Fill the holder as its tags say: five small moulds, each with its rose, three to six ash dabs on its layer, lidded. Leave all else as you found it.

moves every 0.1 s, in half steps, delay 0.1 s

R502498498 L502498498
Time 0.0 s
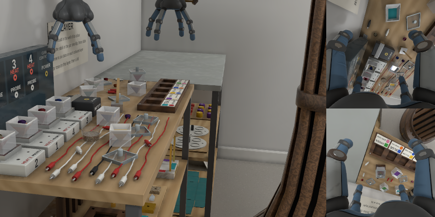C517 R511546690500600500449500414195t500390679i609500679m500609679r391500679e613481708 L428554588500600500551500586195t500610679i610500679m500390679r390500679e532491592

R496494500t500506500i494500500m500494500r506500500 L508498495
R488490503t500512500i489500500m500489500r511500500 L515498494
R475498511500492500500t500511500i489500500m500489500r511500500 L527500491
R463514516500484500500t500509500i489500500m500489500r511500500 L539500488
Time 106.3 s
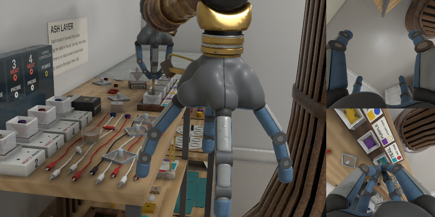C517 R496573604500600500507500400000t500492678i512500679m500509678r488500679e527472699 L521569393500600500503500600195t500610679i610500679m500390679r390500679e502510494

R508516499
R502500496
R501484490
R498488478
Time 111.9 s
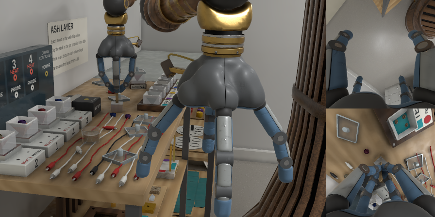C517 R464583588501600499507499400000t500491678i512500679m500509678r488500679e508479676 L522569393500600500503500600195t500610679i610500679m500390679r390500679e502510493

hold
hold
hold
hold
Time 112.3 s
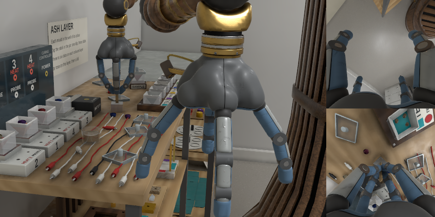C517 R464583587501600499507499400000t500491678i512500679m500509678r488500679e508479676 L521569392500600500503500600195t500610679i610500679m500390679r390500679e502510493

hold
Rt500502499i491499495m500497498r509500495
R502496502t500501500i499500500m500499500r501500500
R502494502t500499500i501500500m500501500r499500500
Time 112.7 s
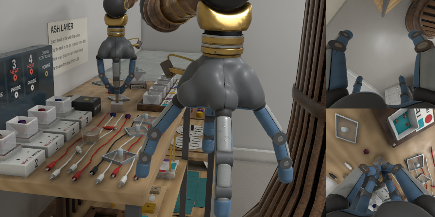C517 R464583587501600500507499400000t500491678i512500679m500509678r488500679e508479676 L522569393500600500503500600195t500610679i610500679m500390679r390500679e502510494

Rt500498500i501500500m500502500r499500500
R502496500t500498499i502500499m500502499r498500499
R500494500t500497499i503500499m500503499r497500499
R502480500t500493500i507500499m500508500r493500499
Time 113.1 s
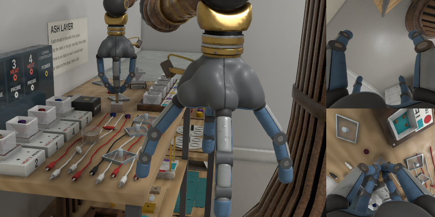C517 R464582587501600499507499400003t500489678i514500680m500511678r485500680e508479676 L522569393500600500503500600195t500610679i610500679m500390679r390500679e502510494

R502462502t500493501i506500500r495500500
R502442502i504500500m500506501r497500500
R504432500500502498500t500497501i501500500e491464507
R501444490500510500500
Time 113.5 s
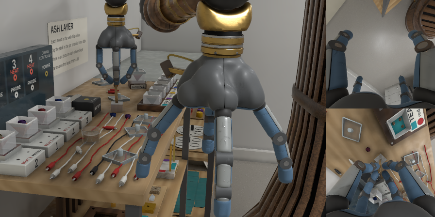C517 R464573587501600499506499400017t500482679i520500679m500518678r481500679e507475678 L522569393500600500503500600195t500610679i610500679m500390679r390500679e502510494

R500464480500520500500
R499484474500530500500
R501498472500534500500t500497500i502500500m500503500r497500500
R501506474500534500500i503500500
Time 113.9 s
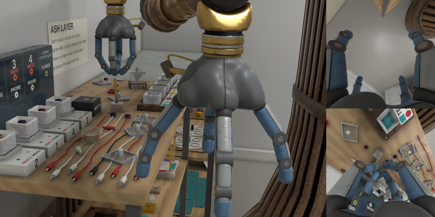C517 R463566583501600499489499401019t500481679i520500679m500519679r481500679e506473677 L522569393500600500503500600195t500610679i610500679m500390679r390500679e502510494

R500508480500536502500
R500508482500536502500e494518481
R502508482500536502500e494518479
R500510482500534502500e496520480
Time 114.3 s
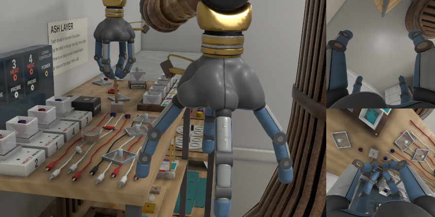C517 R463568578500600500462500408024t500478679i522500679m500522679r478500679e504477673 L522569393500600500503500600195t500610679i610500679m500390679r390500679e502510494

R500512484500534500500
R503514486500536500500
R501516486500536502500
R501518486500534502500
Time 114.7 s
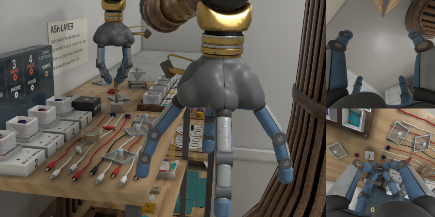C517 R463571574500600500438500422024t500478679i523500679m500522679r478500679e504483669 L521569392500600500503500600195t500610679i610500679m500390679r390500679e502511493

R503522488500534502500
R503530492500532502500
R502538496500528502500e506526483
R502552498500516502500e506524483
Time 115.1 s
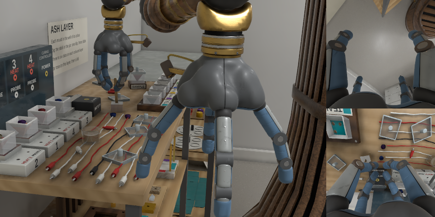C517 R462577571499600501420500440024t500478679i523500679m500522679r478500679e506490665 L522569392500600500503500600195t500610679i610500679m500390679r390500679e502511493

R500560500e508528483
R502552502500500500500e507524487
R502534504
R502514502
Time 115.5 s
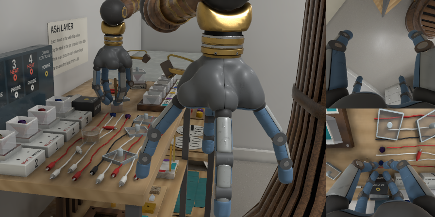C517 R462589571499600501417500444024t500478679i523500679m500522679r478500679e508495662 L521569392500600500503500600195t500610679i610500679m500390679r390500679e502510494

hold
hold
hold
hold
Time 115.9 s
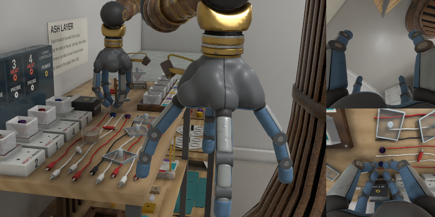C517 R462590571499600501417500444024t500478679i523500679m500522679r478500679e508496662 L522569392500600500503500600195t500610679i610500679m500390679r390500679e502511493

R502518500
R502534498
R502536498
R502530502t500503500i497500500m500498500r503500500
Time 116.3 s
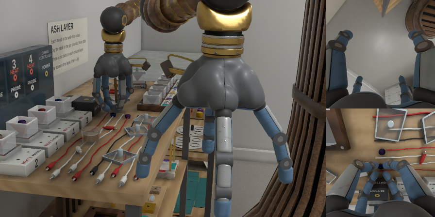C517 R462595571499600501417500444024t500478679i523500679m500522679r478500679e509498660 L522569392500600500503500600195t500610679i610500679m500390679r390500679e502511493

R504518502t500505500i495500500m500496500r505500500
R502506502t500505500m500496500r505500500
Rt500505500i495500500m500495500r505500500
Rt500502499i498500499m500498499r502500499
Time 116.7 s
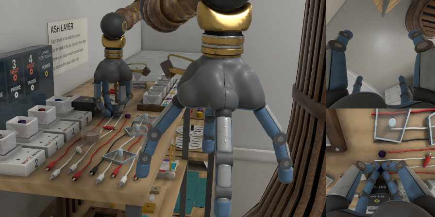C517 R463599571499600501417500444018t500482679i519500679m500519679r481500679e510500659 L522569392500600500503500600195t500610679i610500679m500390679r390500679e502510493

Rt500504497i494500496m500494496r507500496
hold
Ri495500497m500495497r506500497
Rr505500497
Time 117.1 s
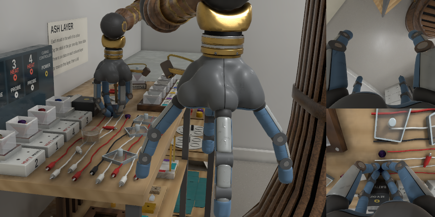C517 R462599571499600501417500444016t500483678i518500678m500518678r483500679e510500659 L521569392500600500503500600195t500610679i610500679m500390679r390500679e502511494

R502488502
R502470502e492484505
R502446502e489474511
R502420504e488466517
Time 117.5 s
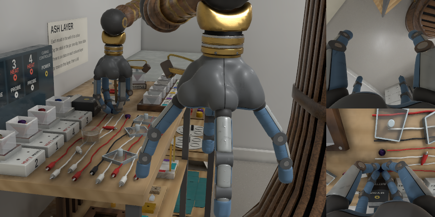C517 R462595571498600501417499444015t500483678i517500678m500518678r483500678e509498660 L521569392500600500503500600195t500610679i610500679m500390679r390500679e502510493

R507404511e489460527
R512398523e494456537
R522404540500500498500e505458550
R532418559e521462564
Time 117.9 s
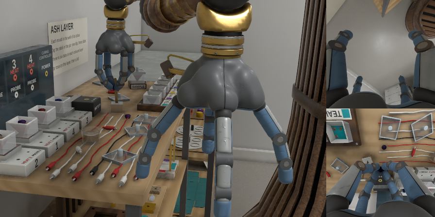C517 R464574574498600501417499444015t500483678i517500678m500518678r483500678e507490667 L521569392500600500503500600195t500610679i610500679m500390679r390500679e502510494

R540438576e536470573
R546458590e551476579
R550480595500498498500e563482582
R553496597e573488579
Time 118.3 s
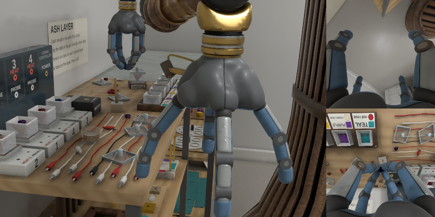C517 R473561591498600500417499444015t500483678i517500678m500518678r483500678e516483683 L522569393500600500503500600195t500610679i610500679m500390679r390500679e502510493

R553510597e578492572
R550518595e579490566
R550526593e583490562
R550532591500500498500e586492555
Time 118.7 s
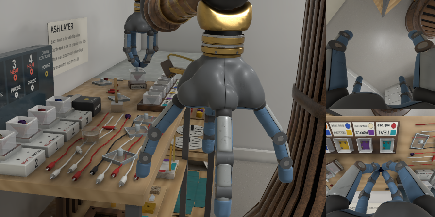C517 R484564613498600500418499443015t500483678i517500678m500518678r483500678e534480701 L522569393500600500503500600195t500610679i610500679m500390679r390500679e502510493

R550536589e585492547
R547540587e583490542
R547544585
R545546584
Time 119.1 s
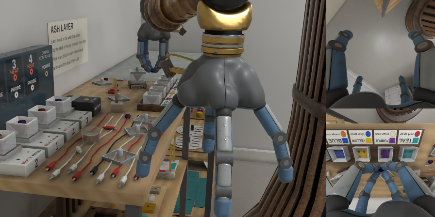C517 R495573632499600499418499443015t500483678i517500678m500518678r483500678e555478712 L522569393500600500503500600195t500610679i610500679m500390679r390500679e502510493

R540548572
R530548555502500498500
R518544532
R507536511
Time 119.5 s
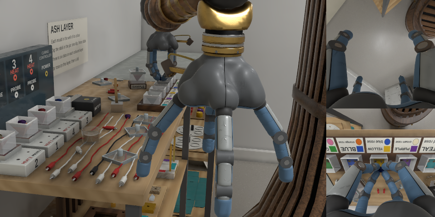C517 R503584647500600500418500443015t500483678i517500678m500518678r483500678e570478717 L522569393500600500503500600195t500610679i610500679m500390679r390500679e502510493

R504524502
R502512498
Rt500501499i498500499m500498499r502500499
R502498498t500499500i499500500m499500500r499500500
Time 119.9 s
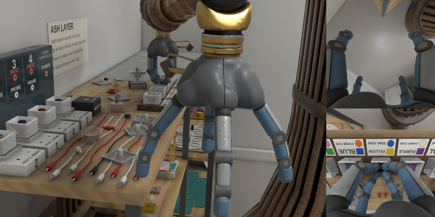C517 R503589648500600500418500443015t500483678i517500678m500518678r483500678e572480717 L521569393500600500503500600195t500610679i610500679m500390679r390500679e502510494

R502494500i501500500m500501500r499500500
R502490500t500498500i502500500m500502500r498500500
R502490500t500498500i503500500m500503500r498500500
R502494498t500497500i503500500m500503500r497500500
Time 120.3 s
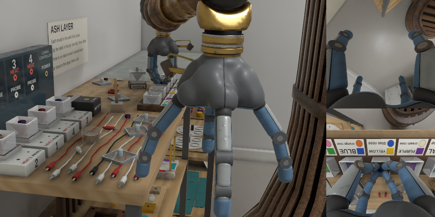C517 R503588648500600500418500443018t500481678i519500678m500519678r481500678e572480717 L521569393500600500503500600195t500610679i610500679m500390679r390500679e502511494

Rt500496500i504500500m500503500r496500500
Rt500496500
Ri503500501m500502501r497500501
R498490498t500498501
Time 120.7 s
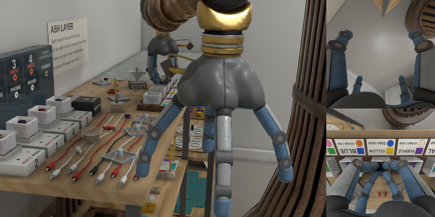C517 R503588648500600500418500443026t500477678i523500678m500522678r478500678e572480717 L522569393500600500503500600195t500610679i610500679m500390679r390500679e502511494

R494474499
R475466495500496502500t500501500i498500499m500498499r502500499
R448468485500492502500t500504498i493500497m500494497r507500497
R423476478498488500500t500502500i499500500m500499500r501500500e422488482
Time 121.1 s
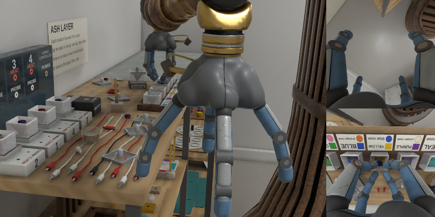C517 R499582647499600500419499441027t500477679i523500678m500523678r477500678e570478717 L522569393500600500503500600195t500610679i610500679m500390679r390500679e502510494

R406484472498482502500t500502499i497500499m500497499r503500499
R402490464500480504500t500502499i497500499m500497499r503500499
R403494458500478504500t500499501i502500501m500502501r498500501
R405494456498474504500e411498457
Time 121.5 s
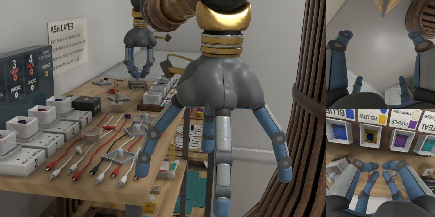C517 R478580640499600499428498431020t500480677i519500677m500519677r482500677e551476712 L521569393500600500503500600195t500610679i610500679m500390679r390500679e502510494

R407496454499474506500e415496453
R408500451499474506500e418500448
R410504447499472506500e422502444
R412504443499472506500e423504438
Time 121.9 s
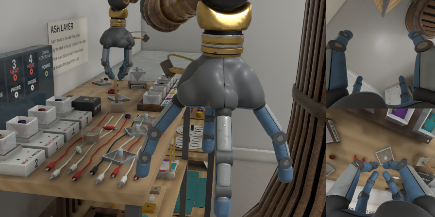C517 R456580630496600497444496417025t500477679i522500679m500522679r478500679e532475702 L522569393500600500503500600195t500610679i610500679m500390679r390500679e502510494

R413504441499474506500e427504433
R415506439499476506500e430506429
R419508436499476506500e434508425
R422510432499478506500e437510420
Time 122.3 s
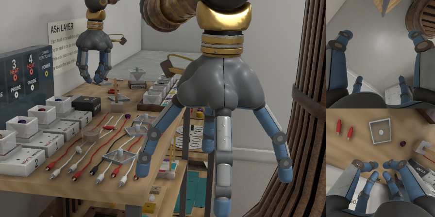C517 R436581616494600495462494408025t500477679i522500679m500522679r478500679e515476687 L521569393500600500503500600195t500610679i610500679m500390679r390500679e502510494

R426512431501482506500e443512416
R441516440501486506500e454514422
R459522454498490504500e469516437
R475526474498494504500
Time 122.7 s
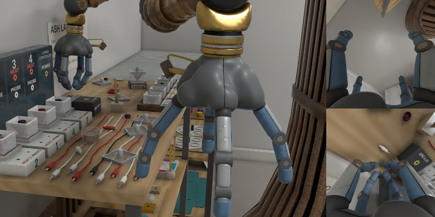C517 R421585602493600494474493404025t500477679i522500679m500522679r478500679e503478670 L521569392500600500503500600195t500610679i610500679m500390679r390500679e502510494

R493530493
R502524502
R502510504
hold
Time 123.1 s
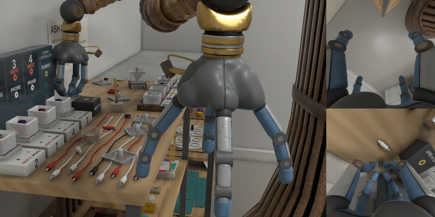C517 R418590599492599494476492403025t500477679i522500679m500522679r478500679e501481664 L522569393500600500503500600195t500610679i610500679m500390679r390500679e502510493

hold
R502516500
R500532500
R502536500500502500500
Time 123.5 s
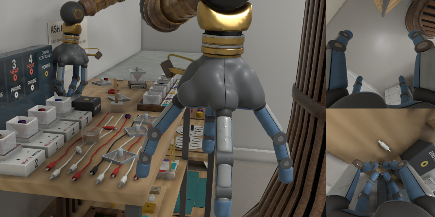C517 R418593599492599494476492403025t500477679i522500679m500522679r478500679e501482663 L522569393500600500503500600195t500610679i610500679m500390679r390500679e502510493

R502530502t500503500i498500500m500498500r502500500
R502518502t500506500i496500500m500495500r505500500
Ri495500500
Rt500505500i495500500m500495500r505500500
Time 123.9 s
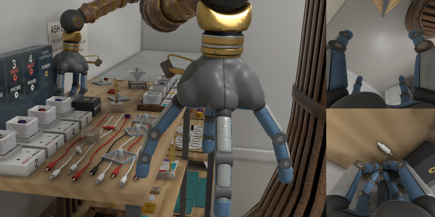C517 R418599599492599494475492403019t500482679i520500679m500520679r481500679e502486660 L521569393500600500503500600195t500610679i610500679m500390679r390500679e502510493

Rt500501499i499500499m500499499r501500499
Rt500503498i496500497m500494497r505500497
R502502500t500504497i495500496m500494496r506500496
R502496500
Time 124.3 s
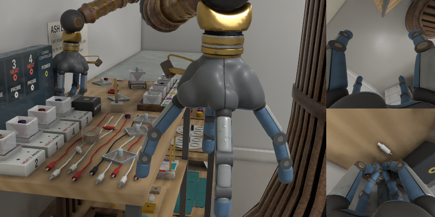C517 R418599599492599494475492403015t500484678i518500678m500518679r482500678e502486660 L522569393500600500503500600195t500610679i610500679m500390679r390500679e502510494

R502480502i496500498e492486501
R505460508500502500500r505500498
R512436519500506500500
R524420536500512498500
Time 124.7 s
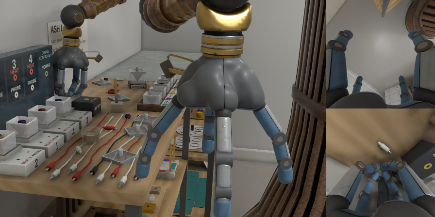C517 R419593600491599494474492404014t500484678i518500678m500518678r483500678e501483663 L521569392500600500503500600195t500610679i610500679m500390679r390500679e502511493

R538422552500516496500e521460562
R551432563502518496500
R561446568502520496500
R572458569500522496500
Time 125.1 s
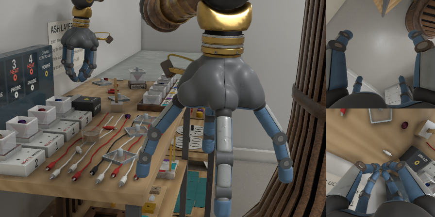C517 R428577612492600496462493408014t500484678i518500678m500517678r483500678e507475678 L522569393500600500503500600195t500610679i610500679m500390679r390500679e502510493

R581470566499524494500e558484570
R591480559501526494500e557488562
R598488548501526494500e560496556
R601494540501526494500e564502552
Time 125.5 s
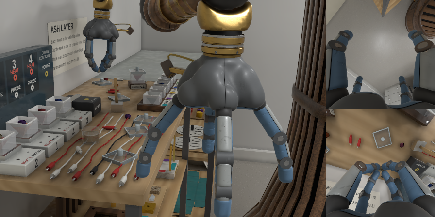C517 R446571625494600498445495417013t500485678i517500677m500517677r484500678e521471695 L522569393500600500503500600195t500610679i610500679m500390679r390500679e502510493

R604500529501526494500e563506544
R609504519501524494500m500499500e562512538
R587506507502520496500t500498502i500500503m500501503r498500502e547512525
R542504500t500498501i501500501m500502501r499500500
